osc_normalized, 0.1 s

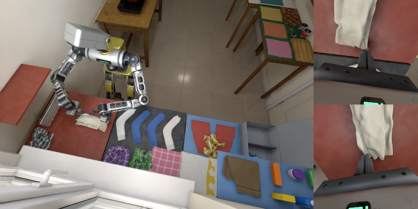R 466 -143 821, -1 10 -100, 100 4 0, 2. L 454 97 823, 0 -9 -100, -100 3 -1, 2. Base. Camera 781 557 1980, -43 -9 -90, -24 97 2

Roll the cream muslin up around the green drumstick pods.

[0.010, -0.003, 0.042, 0.004, -0.022, -0.023, 1.00, 0.015, 0.001, 0.036, 0.003, -0.022, -0.001, 0.91, 0.000, 0.000, 0.000]
